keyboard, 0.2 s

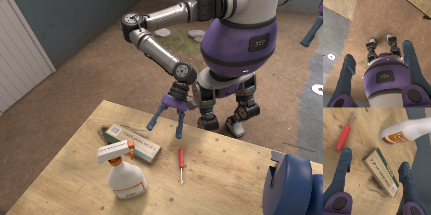R -37 561 394, -39 62 -68, -83 -56 -3, 100. L 503 383 618, 0 100 0, -95 0 -32, 100. Camera 666, -6 74 67, 100 9 0

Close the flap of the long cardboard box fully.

R> r1 w1
